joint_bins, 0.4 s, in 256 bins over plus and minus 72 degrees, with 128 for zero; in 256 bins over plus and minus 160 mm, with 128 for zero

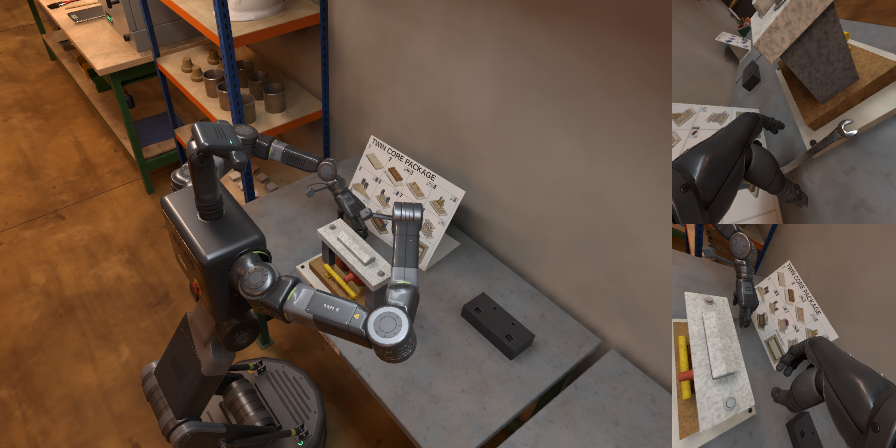R joints 110 66 -92 114 101 -63 4, 431 -219 1134, 0 1 -100, 71 71 1, 24, tips 15 27 125, 24 66 125, 6 66 125, -10 40 66, -21 39 59. L joints 79 40 -93 90 105 -45 -46, 485 80 914, 9 -4 -99, -9 99 -5, 96, tips 15 12 123, 24 -106 124, 6 -107 125, -10 -40 66, -22 -39 59. Torso joints 340. Base. Camera -289 -977 2185, 40 60 -69, 83 -56 0

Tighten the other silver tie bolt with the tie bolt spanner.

128 128 128 128 128 128 128 62 128 128 128 128 128 128 128 128 128 128 128 128 128 128 128 126 127 128 127 127 129 126 238 128 121 130 128 136 128 128 136 128 128 128 128 128 128 128 128 128 128 128
